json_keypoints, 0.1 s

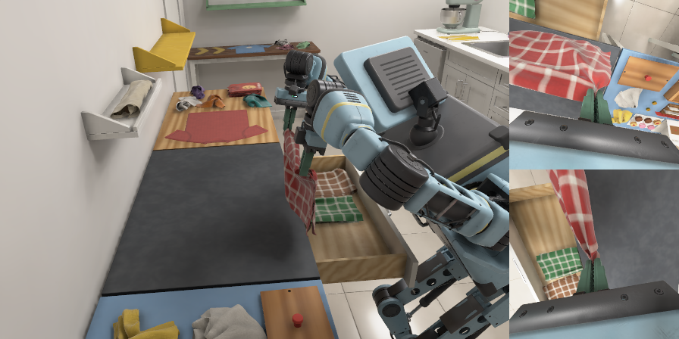R 468 -276 1090, 20 12 -97, 98 -1 20, 3. L 471 23 1086, 24 0 -97, 1 100 0, 4. Base. Camera 658 977 1600, -5 -88 -46, -100 8 -4
{"right": {"points": [444.3, -290.1, 1206.8, 456.6, -275.9, 1087.8, 479.4, -276.2, 1092.3]}, "left": {"points": [443.1, 23.3, 1202.9, 471.6, 35.1, 1086.3, 471.3, 11.3, 1086.3]}, "base": [0.0, 0.0, 0.000]}

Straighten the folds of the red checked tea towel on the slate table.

{"right": {"points": [444.2, -290.2, 1207.0, 457.9, -276.2, 1088.1, 478.0, -276.4, 1092.2]}, "left": {"points": [443.1, 23.4, 1202.9, 471.5, 33.6, 1086.4, 471.4, 13.4, 1086.3]}, "base": [0.1, -0.1, 0.000]}
